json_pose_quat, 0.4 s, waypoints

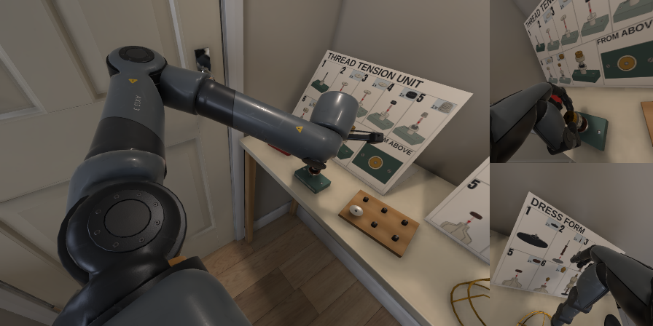R 593 -162 227, 0 0 -100, 88 -48 0, 96, tips 17 -13 122, 29 106 123, 6 107 125, -18 107 121. L 546 259 79, 0 -2 -100, -79 -61 2, 10, tips 18 -28 107, 26 -64 109, 6 -45 64, -13 -42 57. Camera 106 62 471, 49 55 -67, 75 -66 0
{"right": {"position": [0.593, -0.162, 0.227], "rotation": [0.001, -0.861, -0.508, -0.002], "gripper": 0.096, "thumb": [0.017, -0.013, 0.122], "index": [0.029, 0.106, 0.123], "middle": [0.006, 0.107, 0.125], "ring": [-0.018, 0.107, 0.121]}, "left": {"position": [0.546, 0.259, 0.079], "rotation": [0.011, 0.897, -0.442, 0.003], "gripper": 0.010, "thumb": [0.018, -0.028, 0.107], "index": [0.026, -0.064, 0.109], "middle": [0.006, -0.045, 0.064], "ring": [-0.013, -0.042, 0.057]}}

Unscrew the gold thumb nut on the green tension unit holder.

{"right": {"rotation": [0.002, -0.859, -0.512, -0.002]}, "left": {"position": [0.544, 0.261, 0.079], "rotation": [0.001, 0.996, -0.092, 0.001], "gripper": 0.009, "thumb": [0.017, -0.028, 0.107], "index": [0.026, -0.065, 0.109]}}
